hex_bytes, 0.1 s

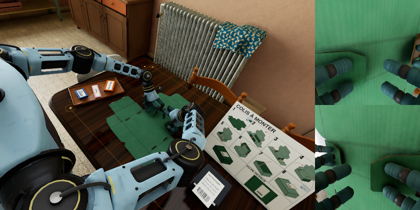R 140 678 533, -37 84 40, 56 54 -62, 42, tips 19 -28 112, 19 30 114, -19 30 114, -19 -28 112. L 77 695 601, 36 85 -39, 57 -53 -63, 39, tips 19 28 112, 19 -28 112, -19 -28 112, -19 27 112. Base. Camera 715, 9 72 69, 99 -13 0

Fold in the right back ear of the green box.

80981782E8008008009EB800800800800800800800800800800800800800800800800800800981800800800800800800800800800800800800800800800
